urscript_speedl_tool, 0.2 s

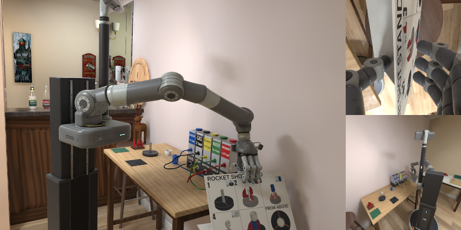R 364 454 1189, 7 96 -26, 27 -27 -92, 38, tips 0 -32 176, 30 29 178, 0 29 178, -30 29 178. Base. Camera 622, 1 15 99, 100 -5 0

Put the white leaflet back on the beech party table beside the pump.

speedl(in_tool([-0.002, -0.006, 0.024, 0.00, 0.00, 0.00]), a=5)
rq_move(204)
set_thumb([0.000, 0.009, 0.000])
set_index([0.000, -0.010, 0.000])
set_middle([0.000, -0.010, 0.000])
set_ring([0.000, -0.009, 0.000])
set_base([0.000, 0.000, 0.00])
